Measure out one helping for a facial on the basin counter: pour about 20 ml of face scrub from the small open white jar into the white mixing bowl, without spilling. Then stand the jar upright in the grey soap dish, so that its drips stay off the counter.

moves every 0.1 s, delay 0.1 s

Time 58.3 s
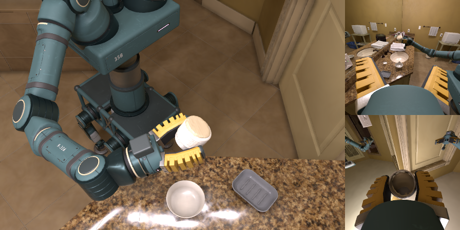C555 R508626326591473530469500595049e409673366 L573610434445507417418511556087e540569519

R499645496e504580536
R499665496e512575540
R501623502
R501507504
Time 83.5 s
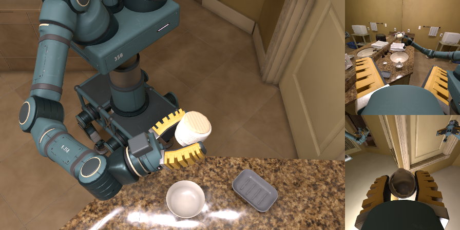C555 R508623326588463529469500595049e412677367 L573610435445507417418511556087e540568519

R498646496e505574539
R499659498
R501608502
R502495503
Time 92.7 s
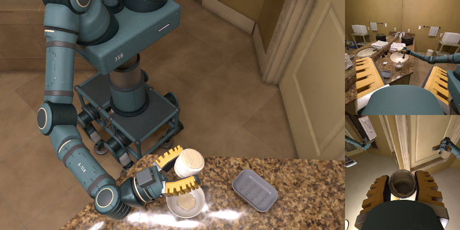C555 R508658325588462529469500595049e414694376 L574610434445507417418511556087e540568519

hold
R500500498
hold
hold
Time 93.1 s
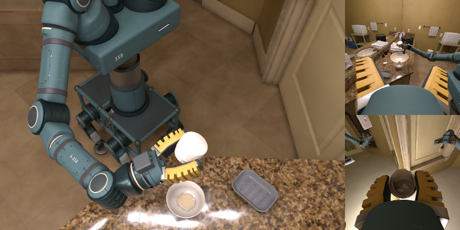C555 R508648326588462529469500595049e412690374 L574610434445507417418511556087e540568519

R501563499
R501623498e519544529
R500573500
R501447501
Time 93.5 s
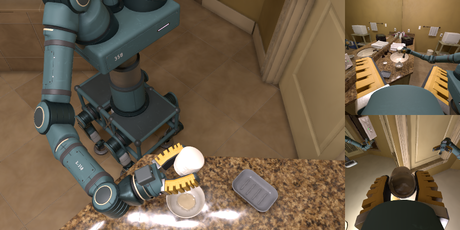C555 R508671325588462528469500595049e415699380 L574610435445507417417511555087e540568519

R500357502
R499337503e488424457
R500376501e500439470
R501495500e505503501
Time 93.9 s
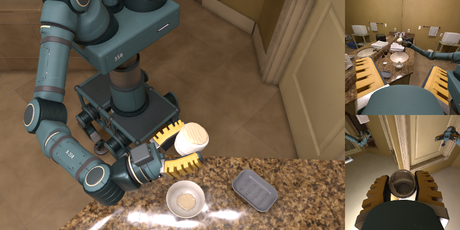C555 R507632326588463529469500595049e412682369 L573610435445507417418511556087e539569519

R500605498e506561530
R499660497e512579544
R500656499e518556538
R501568503e505518514
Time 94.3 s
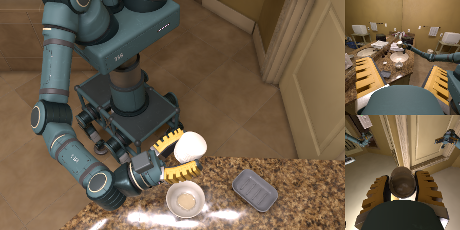C555 R507656325588462528470500595049e415695377 L573610434445507417417511556087e539569519

R501448503e489479485
R500359500e481444462
R500340501e490427457
R500370501e499436467
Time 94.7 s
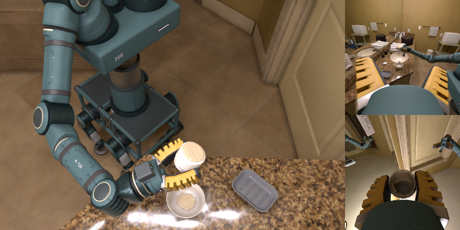C555 R508650325588463529469500595049e413691374 L573610434445507417418511556087e540568519

R501489501e502499499
R499598498e502554527
R499655497
R500659499
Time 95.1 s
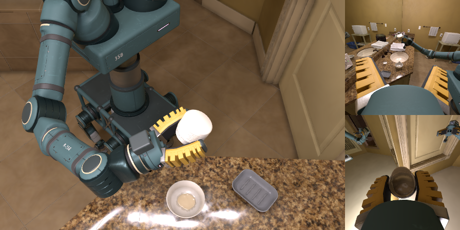C555 R508638326588463528469500595049e413686371 L574610435445507417418511555087e540569519

R501582503
R501454502
R500365499e483448465
R499340501e489429458
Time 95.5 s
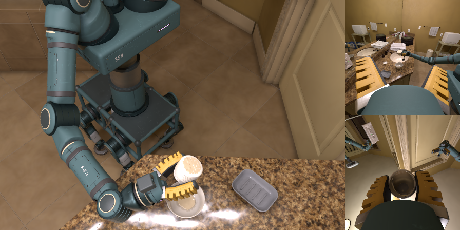C555 R508667325588462528469500595049e415698379 L574610434445507417418511556087e539569519

R500363502e499433466
R501473501e502491495
R500590499e502550525
R499654496
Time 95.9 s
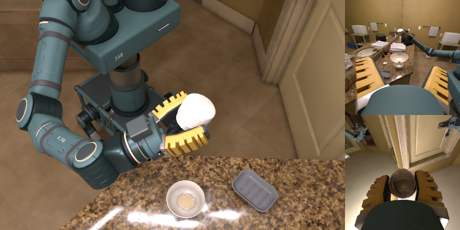C555 R508621327589464529469501595049e413677367 L574610435445507417418511556087e540568519

R500656498
R501590502
R501466503
R500372500
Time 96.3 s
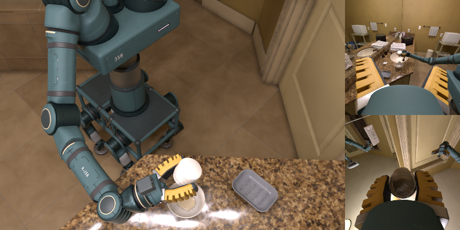C555 R508677326588461528469499595049e417701381 L574610434445507417417511556087e540568519

R499341501e487430458
R500354502e499430464
R501461501e504486492
R500580499e502546522
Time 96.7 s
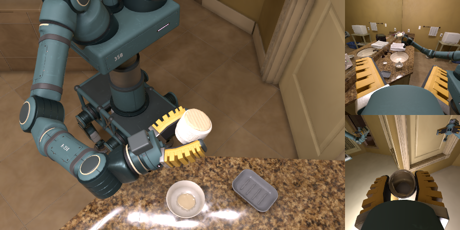C555 R508622326588463529469500595049e413676367 L574610435445507417418511556087e540568519

R499650496
R499659498
R501598503
R501484503
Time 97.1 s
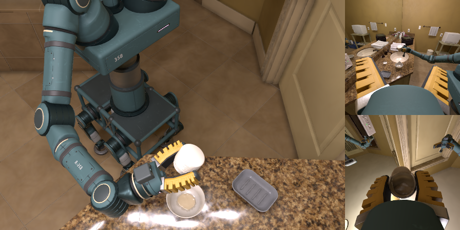C555 R507667325588461528469500595049e415698379 L573610434445507417418511556087e539569519

R500380499
R499341500e486430458
R500350502e500427462
R501445502e503477488
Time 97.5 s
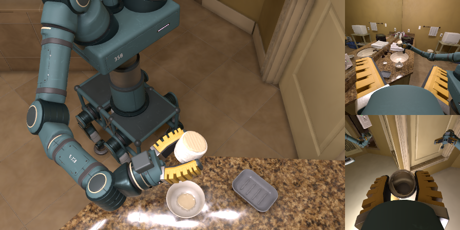C555 R507639325588463529469500595049e412685371 L573610434445507417418511556087e539569519

R500572500e501542521
R499647497e505574539
R500658498e514563540
R501612502
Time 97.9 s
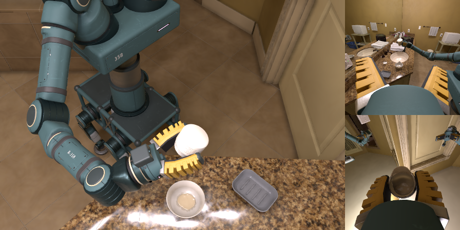C555 R507649325588462528469500595049e413691375 L573610434445507417418511556087e540568519

R501495503
R500388500
R499341500e485432458
R500341501e497423460
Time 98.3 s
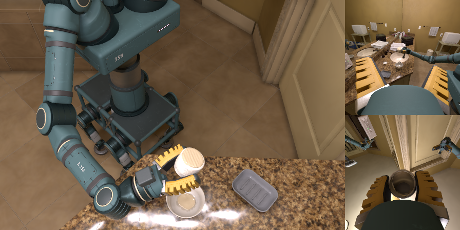C555 R508657325588462529469500595049e413694376 L574610434445507417418511556087e539568519

R501435502e503471485
R500559501e502536517
R498643497e504574538
R499657497
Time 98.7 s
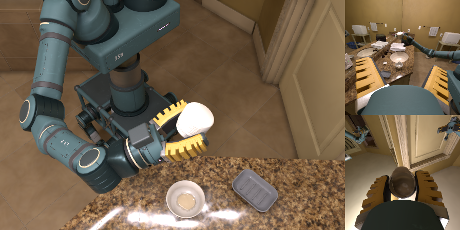C555 R508632326588463529469500595049e413683370 L574610435445507417417511555087e540568519

R501622501
R502509503
R501403500
R499400501
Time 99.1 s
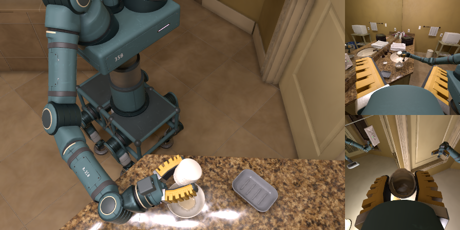C555 R508673326588461528469499595049e416700380 L574610434445507417417511556087e539569519

R499459502e496486491
R500495500
hold
hold
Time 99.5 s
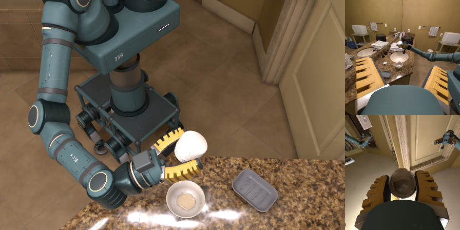C555 R508648326588463529469500595049e413691374 L574610434445507417417511555087e539569519

hold
R501563499
R501623498
R500569499
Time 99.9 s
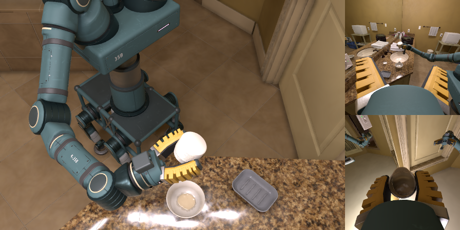C555 R508656326588463529469500595049e413693376 L574610435445507417418511556087e539568519

R501445500e494482487
R500357501e484446464
R499336503e488424457
R500372501e498436468
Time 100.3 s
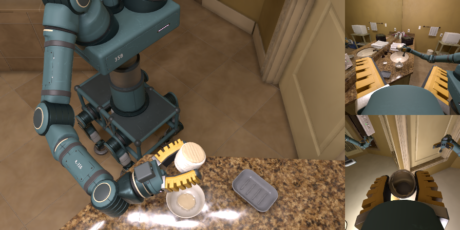C555 R508650325588463529469500595049e413691374 L574610435445507417418511556087e539569519

R501490500e503500500
R500607499e506562530
R499659497e512578544
R500656499e518556538
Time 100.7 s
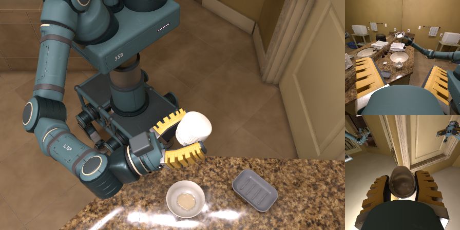C555 R508639326588463528469500595049e413687372 L574610435445507417417511555087e540569519

R501572502e506520515
R501446502e489479485
R500359500e481444462
R499337502e489426457
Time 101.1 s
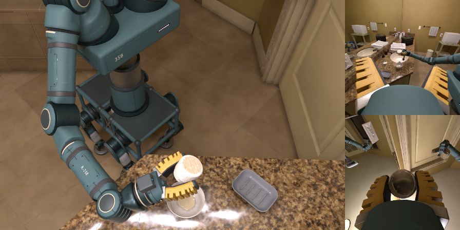C555 R508666325588462529469500595049e415697379 L574610434445507417418511556087e539569519

R500373502e499437468
R501486501e502497498
R500600498e501555527
R499654496
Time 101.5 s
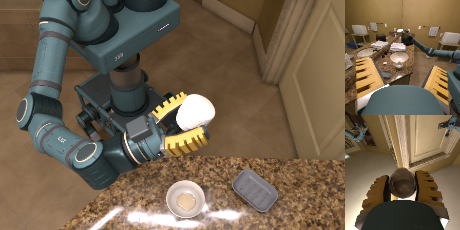C555 R508623327589464529469501595049e413677367 L574610435445507417418511556087e540568519

R500659499
R501579503
R501457502
R500365499e484448465
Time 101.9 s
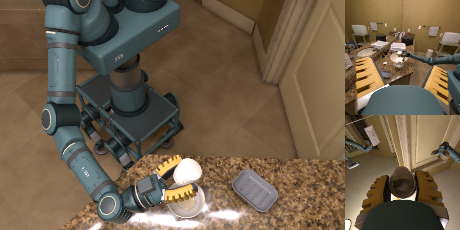C555 R508677326588461528469499595049e417701381 L574610434445507417418511556087e539569519

R499336501e489427458
R500364502e499433466
R500473502e502491495
R500591499e502551525
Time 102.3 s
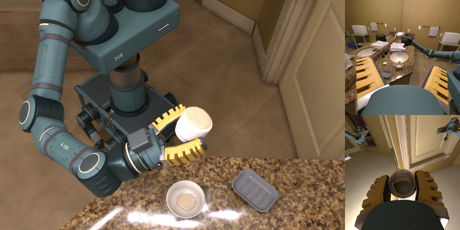C555 R508621326588464529469500595049e413676367 L574610435445507417418511556087e540568519

R499653496
R500658498
R501593503
R501468503
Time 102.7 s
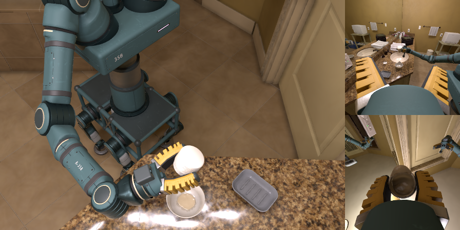C555 R507669325588462528469500595049e415699380 L573610434445507417418511556087e540568519

R500372500e484452467
R499337500e487428457
R500354502e498429463
R501459502e502483491
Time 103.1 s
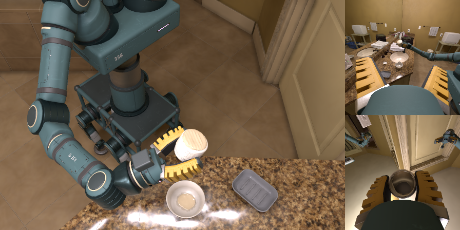C555 R508629326588463529469500595049e413677367 L573610435445507417418511556087e540568519

R500579500e502545522
R499650496
R500661497
R501600502
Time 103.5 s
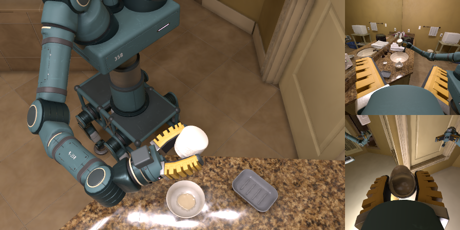C555 R507651325588462528470500595049e413692375 L573610434445507417418511556087e540569519

R501483503
R500380500
R499340501e486431458
R500351502e499428463
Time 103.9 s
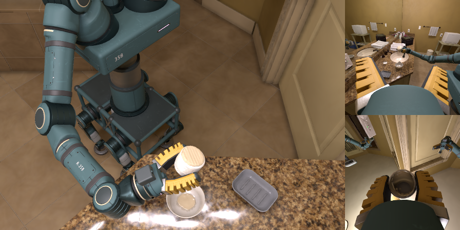C555 R508654325588462529469500595049e413692375 L574610434445507417418511556087e539568519

R501446502e503478488
R500572500e501542520
R498648496e505575539
R499658497
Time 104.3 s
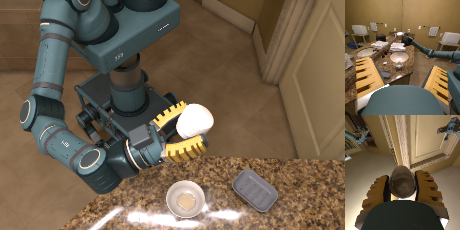C555 R508641326588462528469500595049e413692375 L574610435445507417417511555087e539569519

R501609502
R502497503
R501387500
R499342500e485432458
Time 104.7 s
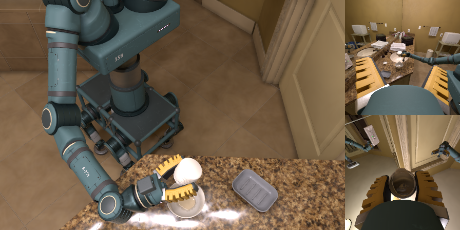C555 R508671325588461528469499595049e416699380 L574610434445507417417511556087e539569519

R499341502e497424460
R501438502e503473486
R500562501e502537518
R499643496e504573538
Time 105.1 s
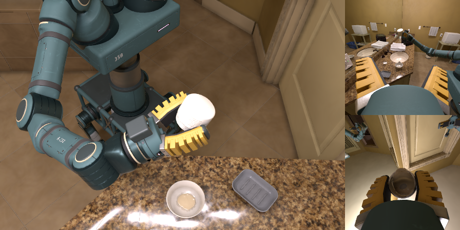C555 R508619327589464530469501595049e413675366 L574610435445507417418511556087e539568519

R499657497e513564540
R501619502
R501508503
R501405500
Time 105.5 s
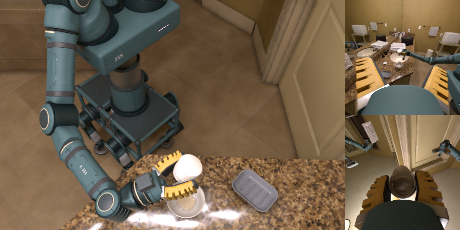C555 R508676326588461528469499595049e417701381 L574610434445507417418511556087e539568519

R499403501
R499457503
hold
hold
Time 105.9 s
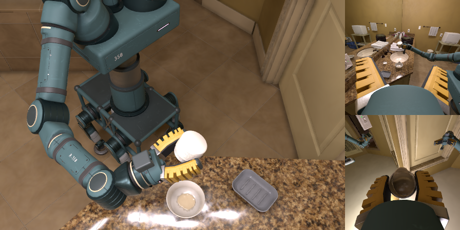C555 R508648327588463529469500595049e412690374 L573610435445507417418511556087e540568519

R500499499
hold
hold
hold
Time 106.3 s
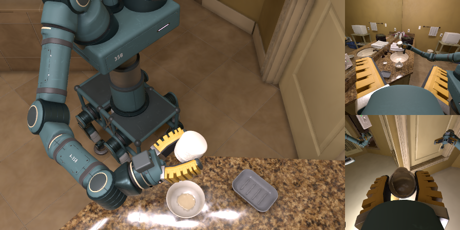C555 R508648326588462529469500595049e412690374 L574610435445507417418511556087e540568519

hold
hold
hold
hold
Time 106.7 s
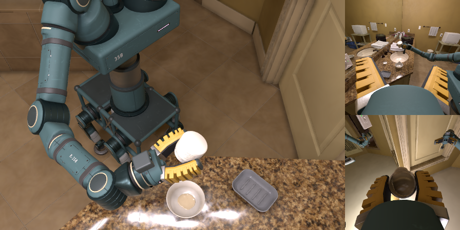C555 R508648326588462529469500595049e412690374 L574610434445507417418511556087e540568519

hold
hold
hold
hold
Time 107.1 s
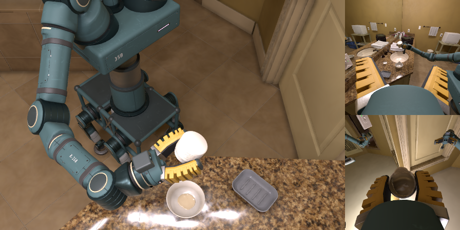C555 R508648326588462529469500595049e412690374 L574610434445507417418511556087e540568519

hold
hold
hold
R500563499e509527517
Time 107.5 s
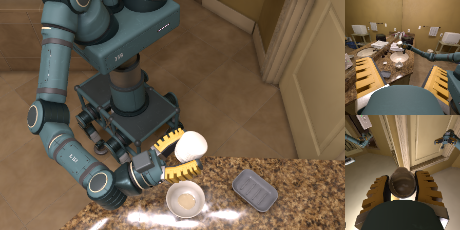C555 R508648326588462529469500595049e412690374 L574610434445507417418511556087e540568519

R500622499e519544529
R500574500e511528519
R501446500e493481487
R500360502e483446464
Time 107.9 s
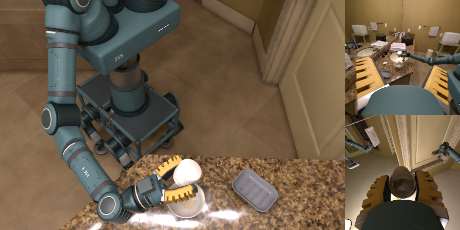C555 R508672325588461528469499595049e415697378 L574610433445507417418510556087e539569519

R499340503e488426458
R500376501e497438469
R501491499e503500500
R500605499e506561530
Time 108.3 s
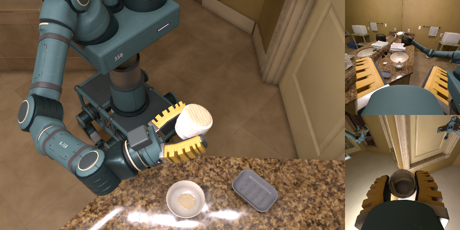C555 R508620326588464529469500595049e412675367 L574610435445507417418511555087e540568519

R499662498e512580545
R500656499e518557538
R501572502e506520515
R501445502e489478484
